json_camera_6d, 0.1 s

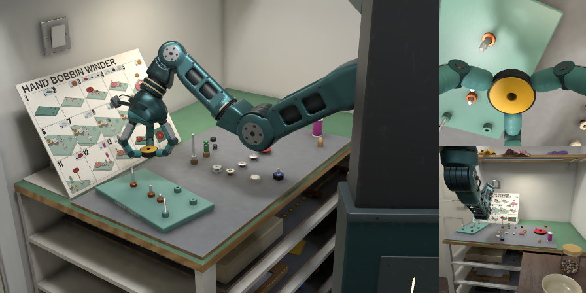R -170 20 1358, -2 92 40, 83 -21 52, 39, tips 0 -29 136, 24 14 136, -24 14 136. Base. Camera 664, -2 -91 -40
{"arm": {"position": [-0.170, 0.020, 1.358], "rotation": [-0.559, -0.343, 0.755, 0.829, -0.210, 0.518], "gripper": 0.039, "thumb": [0.000, -0.029, 0.136], "index": [0.024, 0.014, 0.136], "middle": [-0.024, 0.014, 0.136]}, "base": [0.000, 0.000, 0.000]}

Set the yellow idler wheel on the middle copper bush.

{"arm": {"position": [-0.167, 0.044, 1.317], "rotation": [-0.667, -0.306, 0.680, 0.745, -0.261, 0.614], "gripper": 0.025, "thumb": [0.000, -0.026, 0.135], "index": [0.016, 0.009, 0.132], "middle": [-0.016, 0.009, 0.132]}, "base": [0.000, 0.000, 0.000]}
